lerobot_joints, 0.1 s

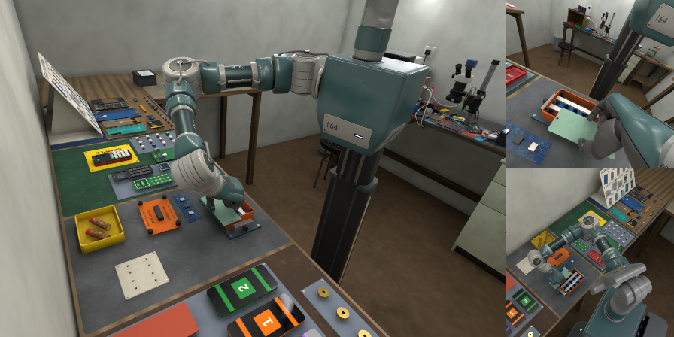R joints 84 40 -105 101 -65 98 78, 369 -155 81, -8 -28 -96, -98 22 2, 22, tips 15 20 124, 15 71 125, 7 44 66, -10 42 59, -22 40 54. Torso joints 743. Base. Camera 792 326 591, -63 -57 -52, -70 71 8
{"j1.pos": 84.2, "j2.pos": 39.8, "j3.pos": -105.0, "j4.pos": 101.1, "j5.pos": -65.5, "j6.pos": 98.1, "j7.pos": 78.5, "grip.pos": 23, "thumb_x.pos": 15.2, "thumb_y.pos": 19.9, "thumb_z.pos": 124.4, "index_x.pos": 15.0, "index_y.pos": 70.9, "index_z.pos": 124.9, "middle_x.pos": 6.8, "middle_y.pos": 43.8, "middle_z.pos": 66.1, "ring_x.pos": -10.1, "ring_y.pos": 41.9, "ring_z.pos": 58.8, "little_x.pos": -21.8, "little_y.pos": 40.4, "little_z.pos": 53.6, "t1.pos": 743.2, "forward.pos": 0.0, "left.pos": 0.0, "turn_left.pos": 0.0}

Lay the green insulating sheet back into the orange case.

{"j1.pos": 84.3, "j2.pos": 45.8, "j3.pos": -106.2, "j4.pos": 109.6, "j5.pos": -66.3, "j6.pos": 96.9, "j7.pos": 80.8, "grip.pos": 8, "thumb_x.pos": 15.2, "thumb_y.pos": 23.9, "thumb_z.pos": 123.4, "index_x.pos": 15.9, "index_y.pos": 67.0, "index_z.pos": 124.9, "middle_x.pos": 6.8, "middle_y.pos": 43.8, "middle_z.pos": 66.2, "ring_x.pos": -10.2, "ring_y.pos": 41.9, "ring_z.pos": 58.8, "little_x.pos": -21.6, "little_y.pos": 40.3, "little_z.pos": 53.7, "t1.pos": 742.1, "forward.pos": 0.0, "left.pos": 0.0, "turn_left.pos": 0.0}
